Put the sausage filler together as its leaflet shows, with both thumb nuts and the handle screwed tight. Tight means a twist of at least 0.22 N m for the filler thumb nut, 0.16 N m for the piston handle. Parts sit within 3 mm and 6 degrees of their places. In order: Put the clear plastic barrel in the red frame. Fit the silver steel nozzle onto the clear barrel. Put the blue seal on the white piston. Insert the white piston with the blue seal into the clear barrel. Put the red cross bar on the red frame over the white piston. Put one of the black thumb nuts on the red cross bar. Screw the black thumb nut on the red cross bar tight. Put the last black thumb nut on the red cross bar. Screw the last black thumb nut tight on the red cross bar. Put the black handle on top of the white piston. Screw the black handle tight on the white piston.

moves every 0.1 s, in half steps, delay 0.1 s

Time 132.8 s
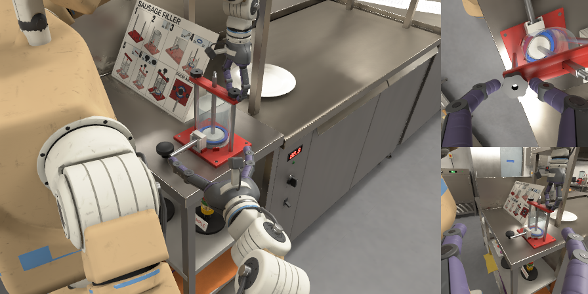C538 R499625401469507595595503531126t500426646i500574647e497633286 L513640488499600500436500577038t500528646i500473647e460558491

L496498502500384500500e501498496
L496496502501384498500e501496496
L496498499500382500500e503502497
L496498502500390500500e503502497
L496498502500430500500
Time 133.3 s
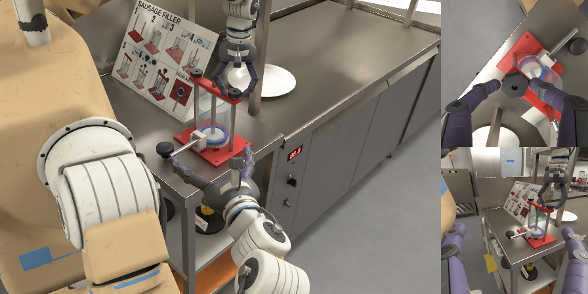C538 R499624401469507595595503531126t500426646i500574647e497633286 L513640488499600500400499490038t500528646i500473647e460557490

L496498502500474500500
hold
L496498499
L496498499501496498500t500495500i500506500
L497498500501468498500t500489500i500511500
